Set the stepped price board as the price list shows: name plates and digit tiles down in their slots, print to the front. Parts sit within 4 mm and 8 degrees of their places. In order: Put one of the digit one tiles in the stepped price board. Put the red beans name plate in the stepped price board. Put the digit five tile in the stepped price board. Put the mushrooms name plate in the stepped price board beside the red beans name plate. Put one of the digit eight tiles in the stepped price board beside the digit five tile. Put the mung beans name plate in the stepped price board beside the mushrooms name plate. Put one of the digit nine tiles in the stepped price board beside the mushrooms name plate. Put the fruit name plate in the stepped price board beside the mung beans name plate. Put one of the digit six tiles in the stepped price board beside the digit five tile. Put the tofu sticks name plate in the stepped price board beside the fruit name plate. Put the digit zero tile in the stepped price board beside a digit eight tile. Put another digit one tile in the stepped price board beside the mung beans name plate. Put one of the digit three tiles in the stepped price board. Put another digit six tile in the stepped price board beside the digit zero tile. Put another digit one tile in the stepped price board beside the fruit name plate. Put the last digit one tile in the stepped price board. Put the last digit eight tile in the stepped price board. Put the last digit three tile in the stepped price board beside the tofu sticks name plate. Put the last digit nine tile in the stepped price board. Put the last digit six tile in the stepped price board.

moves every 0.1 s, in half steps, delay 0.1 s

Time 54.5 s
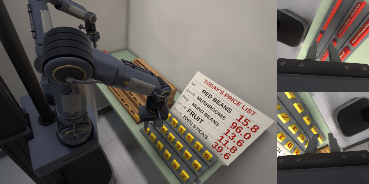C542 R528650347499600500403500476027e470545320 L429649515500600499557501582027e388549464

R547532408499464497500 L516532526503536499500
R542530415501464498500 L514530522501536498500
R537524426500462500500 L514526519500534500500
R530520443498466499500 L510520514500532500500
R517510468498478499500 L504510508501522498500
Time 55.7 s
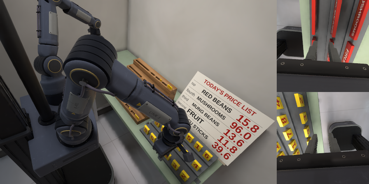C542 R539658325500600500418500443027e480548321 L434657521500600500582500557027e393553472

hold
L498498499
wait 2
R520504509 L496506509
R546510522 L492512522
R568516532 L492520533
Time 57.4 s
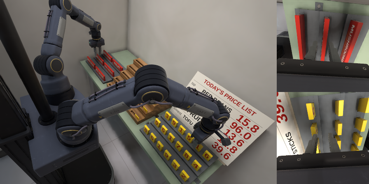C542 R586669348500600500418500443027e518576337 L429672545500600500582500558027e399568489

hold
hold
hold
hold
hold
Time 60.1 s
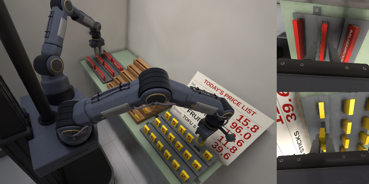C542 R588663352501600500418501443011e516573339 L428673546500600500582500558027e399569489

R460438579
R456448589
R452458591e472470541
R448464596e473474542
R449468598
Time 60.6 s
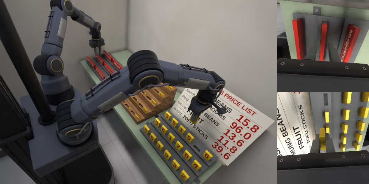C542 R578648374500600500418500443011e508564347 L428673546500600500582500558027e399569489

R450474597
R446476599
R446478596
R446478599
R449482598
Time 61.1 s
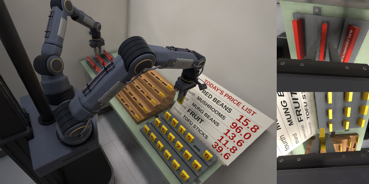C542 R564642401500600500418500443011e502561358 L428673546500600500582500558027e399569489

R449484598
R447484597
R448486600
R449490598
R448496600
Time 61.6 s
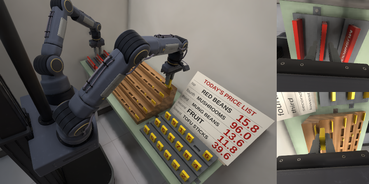C542 R551638428500600500418500443011e499563372 L428673546500600500582500558027e399569489

R449500598
R452506593
R456512584
R464518570
R471520556
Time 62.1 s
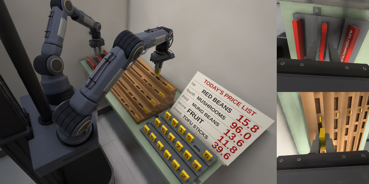C542 R538640453500600500418500443011e496571388 L428673547500600500582500558027e399569489

R484512530
R494502508
hold
hold
hold
hold
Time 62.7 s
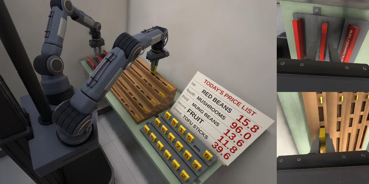C542 R535642459500600500418500443011e495574391 L428673547500600500582500558027e399569489

R501498496
R502498494
hold
hold
hold
R497510498 L501526496
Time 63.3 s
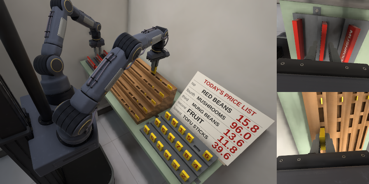C542 R536642458500600500418500443011e495574391 L428673547500600500582500558027e399569489

R497522498 L501552496
R499532497 L501552496
R501532498 L499530497
R501520496 L499512497
hold
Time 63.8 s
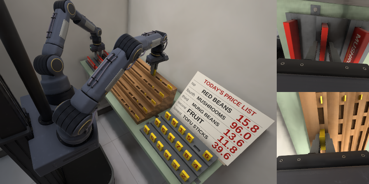C542 R536649459500600500418500443011e496575392 L428683546500600500582500558027e401573493

hold
R499502497498500499516 L499498497500500500473
hold
hold
hold
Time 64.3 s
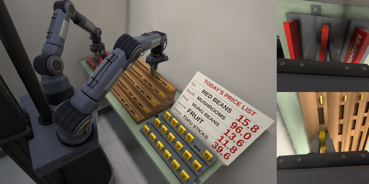C542 R536649459500600500418500443026e496575392 L428683546500600500582500558021e401573493

hold
hold
R501494491 L499492497
R517482465 L499468497
R533470435 L502438497
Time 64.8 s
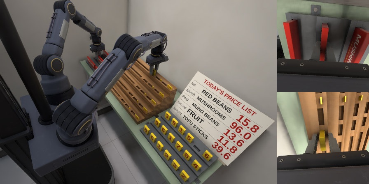C542 R537648456501600500418500443027e497574390 L428681546500600500582500558011e400572492

R534466409 L518416495
R527472395e500448430 L537412492
R523488389 L559420478
R524506388 L573430461
R530522390 L585440447
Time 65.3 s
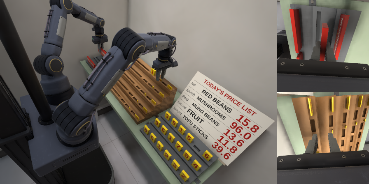C542 R545644430501600500418501443027e497561371 L440660542500600500582500558011e402564484

R537530394 L585454440
R543534399 L587462438
R548536402 L587466434
R551536402 L589470431
R553536403 L589474431
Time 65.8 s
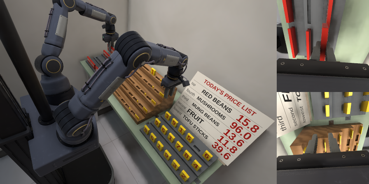C542 R556653404500600500418500442027e502560358 L463650526500600500582500558011e410560478

R554534401 L589476431
R552534404 L587476431
R553536403 L589478431
R552536407 L588480432
R553534406 L589482431
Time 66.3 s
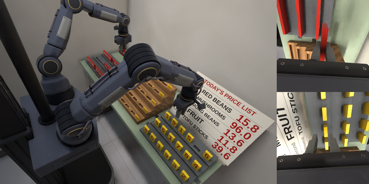C542 R571663378500600500418500442027e509565348 L487645508500600500582500558011e422560473

R552534407 L589484431
R543530420 L588488432
R532522440 L588492437
R517510465 L578496444
R505502489 L557498459
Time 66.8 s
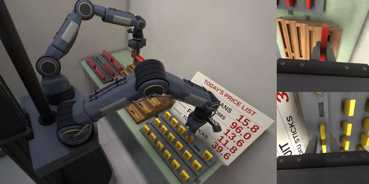C542 R581670360500600500418500442027e515572341 L511642491500600500582500558011e438566467

L529498479
L508498491
hold
hold
hold
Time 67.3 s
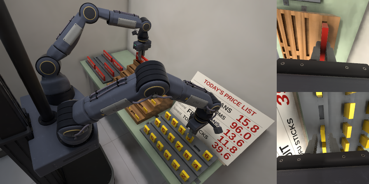C542 R581670360501600500418500443027e515572341 L515642488500600500582500558011e441568466

hold
R496498502 L496500502
R495498504
L496498502
R497496501
L497498501
hold
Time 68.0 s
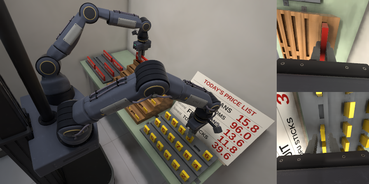C542 R581669360501600500418500443027e515572341 L515642488500600500582500558011e441568466

R497514501 L497506501
R497542501e515522513 L496516499
R497554501 L496526499
R497542501 L498532499
R498518499 L497526501
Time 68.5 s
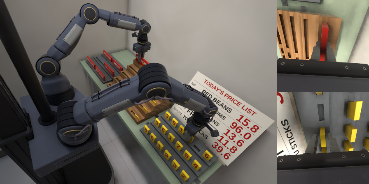C542 R581678361500600500418500443027e518576343 L515647488500600500582500558011e442569466

R497506501 L497512501
L497502501
hold
R498498499500500500473 L497500501500500500516
hold
hold
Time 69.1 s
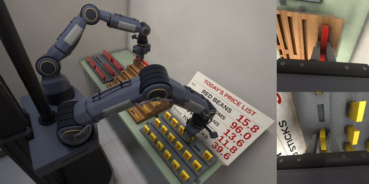C542 R581680360500600500418500443027e518576343 L515649488500600500582500558011e442570467

hold
hold
hold
R497482501 L489482509
R497454501 L476456527
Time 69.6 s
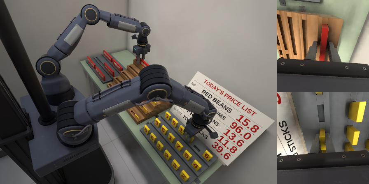C542 R581679360500600500418500443011e518576343 L515649488500600500582500558027e441569467

R495428507 L460438548
R495412518 L446440560
R490410539 L435458569
R477420562 L427482574
R463432581 L422504577
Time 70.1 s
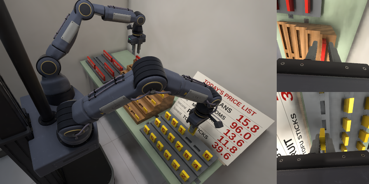C542 R580660366501600500418500443011e511567344 L502637503500600500582500558027e430564472

R456442589 L418520577
R451448595 L416530576
R451458595 L418536572
R452462598 L421542572
R449462598 L421546572
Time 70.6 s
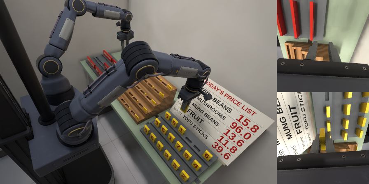C542 R569646390501600500418500443011e504561353 L482644523500600500582500557027e419565479

R450466597 L423548569
R448468596 L422550567e481518528
R450470597 L423550566
R450470597 L426550565
R450476597 L426550565
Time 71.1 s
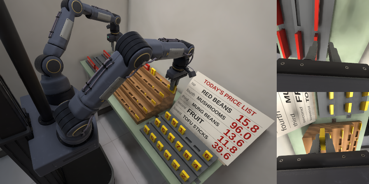C542 R556638417501600499418500443011e500561365 L461657541500600500582500558027e413570487

R451480600 L428548562
R453490599 L434544557
R457504597 L445538547
R470522579 L463524533
R483540556 L481510514
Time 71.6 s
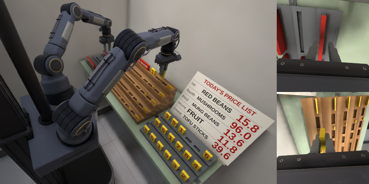C542 R544636443500600499418500443011e498567381 L445669556500600499582500558027e408579495

R493538527
R499520509
hold
hold
hold
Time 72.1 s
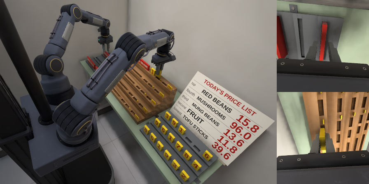C542 R542642449500600500418500443011e499571385 L443670557500600500582500558027e408579495

hold
R499498494
R500498493e496500502 L502496494
Re495500504
R501498496
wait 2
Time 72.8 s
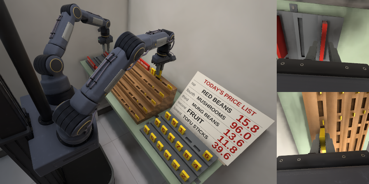C542 R543642448500600500418500443011e498570385 L444670557500600500582500558027e408578495

R501510496 L501526498
R499522494 L501552498
R499532497 L499554497
R499532497 L498532499
R499520497
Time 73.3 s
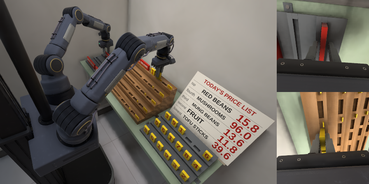C542 R543648448500600500418500443011e499571385 L444679557500600500582500558027e409583497

L499500497
hold
R499500497500502500516 L499498497500500500473
hold
L499498497
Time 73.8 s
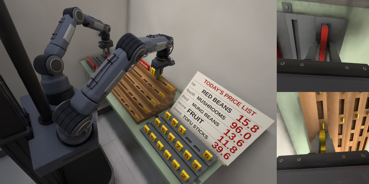C542 R543649448500600500418500443011e499572385 L444680557500600500582500558019e409583497

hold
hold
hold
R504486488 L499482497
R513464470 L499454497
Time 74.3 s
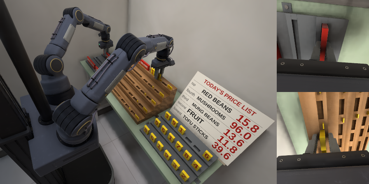C542 R543648448500600499418500443027e499571385 L444679557500600500582500558011e409583497

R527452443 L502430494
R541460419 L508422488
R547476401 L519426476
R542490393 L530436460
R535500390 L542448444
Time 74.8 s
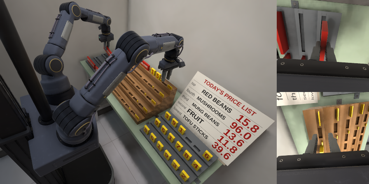C542 R553640427500600500418500443027e501564371 L448661553500600500582500558013e408573491

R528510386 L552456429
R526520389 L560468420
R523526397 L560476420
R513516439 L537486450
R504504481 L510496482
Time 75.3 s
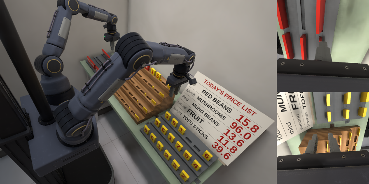C542 R559645402500600500418500443027e502559356 L461653535500600500582500557000e411565483

L497500501
R498500496 L497500501500500500528
R503508475 L492502504504500498500
R509518452 L485508511507500493500
R513528431 L477514518508500491500
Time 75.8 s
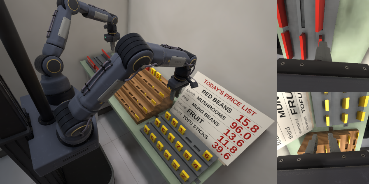C542 R560647398500600500418500443027e502559354 L460655537502600502582497558000e410564483

R518536415 L471518524508500491500
R522540406 L467522526508500491500
R522542398 L463524528510500490500
R523542397 L464524531510500490500
R522544394 L461524531510500492500
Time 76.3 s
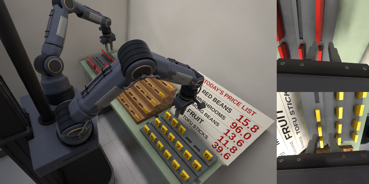C542 R566657373500600500418500443027e504560343 L452661544510599510581486557028e403564484

R521544396 L462524530510500492500
R522542398 L465522529508500491500
R521540403 L466522528508500491500
R521540407 L469522527508500491500
R516534421 L474518523510500490500
